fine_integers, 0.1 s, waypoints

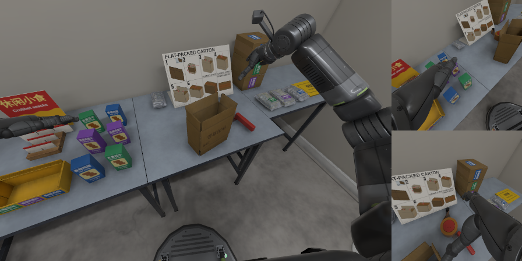R 633 -257 1101, 25 43 -87, 86 -51 0, 96, tips 16 -36 107, 21 130 107, 4 130 109, -12 131 104, -31 125 83. L 334 315 1065, -9 -36 -93, -100 6 7, 28, tips 56 -104 74, 26 -141 100, 4 -153 102, -18 -145 97, -39 -123 85. Base. Head -6 46. Camera 94 -8 1373, 66 -7 -75, -11 -99 1
63285,-25739,110074,-24378,-13989,-6551,9600,1562,-3608,10680,2118,12958,10705,403,13023,10854,-1242,13074,10425,-3095,12510,8330,33447,31540,106519,19354,-20330,2877,2832,5586,-10386,7444,2617,-14097,10021,429,-15339,10177,-1802,-14485,9730,-3938,-12261,8523,0,0,0,-1059,8014

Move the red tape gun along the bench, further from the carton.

64894,-25555,106036,-24328,-13917,-6543,9600,1631,-3547,10752,2110,12952,10719,393,13109,10806,-1267,13160,10413,-3059,12516,8367,33452,31557,106507,19353,-20342,2886,2757,5490,-10392,7479,2665,-14415,9548,429,-15317,10156,-1795,-14488,9726,-3982,-12297,8515,-4,50,-7,-1132,8010
